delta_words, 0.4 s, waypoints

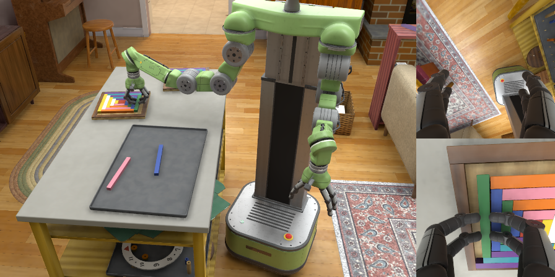R -377 1022 1809, 0 100 0, -100 0 0, 12, tips 18 -15 130, 18 13 130, -18 14 130, -18 -15 130. L 355 1015 1066, 0 100 0, -80 1 60, 126, tips 18 74 147, 18 -74 147, -18 -74 147, -18 74 147. Base. Camera 1848, -1 57 82, 100 2 0

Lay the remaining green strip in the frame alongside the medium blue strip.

R left 3 down 1 away 3 tipaway 0 close 12t500502499i500496498m500497499r500504498 L right 0 B500500500
